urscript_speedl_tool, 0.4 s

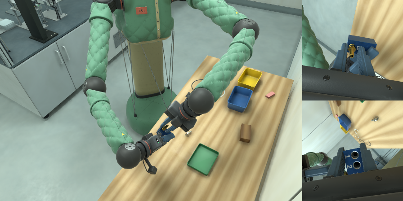R 19 791 532, 70 40 59, -56 82 10, 30. L 11 740 549, -56 82 11, 70 55 -46, 21. Camera 967, -5 73 69, 100 7 0

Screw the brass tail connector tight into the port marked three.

speedl(in_tool([0.000, 0.000, 0.000, 0.00, 0.00, 0.00]), a=5) # right
rq_move(254) # right
speedl(in_tool([-0.001, 0.001, 0.004, 0.01, 0.00, -2.09]), a=5) # left
rq_move(206) # left
